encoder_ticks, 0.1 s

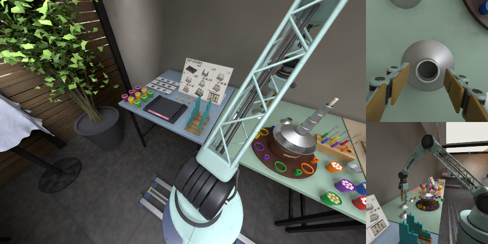R joints 102 42 95 0 43 -76, -141 -805 841, 0 0 -100, 43 90 0, 70. Torso joints 14. Base. Camera 21 142 1443, 35 -59 -73, -86 -51 0
3207,2529,3125,2043,2540,1183,70,14,0,0,2048

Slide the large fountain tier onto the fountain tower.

3208,2531,3129,2044,2533,1182,69,14,0,0,2048
